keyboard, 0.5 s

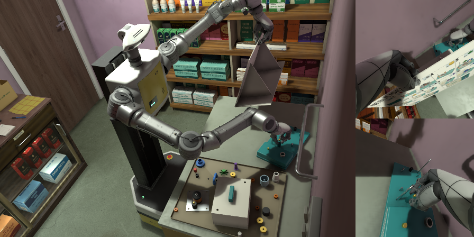R 316 1108 1016, 0 100 0, 91 0 41, 8, tips 16 37 134, 26 62 134, 6 60 134, -11 44 69. L 288 739 1369, -27 96 11, -88 -29 38, 0, tips 17 -40 133, 26 -53 135, 8 -54 133, -11 -47 60. Base. Camera 1168, -12 65 75, 98 18 0

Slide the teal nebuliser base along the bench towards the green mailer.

R> a38 w17 x8 thumb 1 7 -4 index -2 -11 -5 middle 0 -1 1 ring 0 1 -5 L> index 1 -5 3 middle 0 0 -1
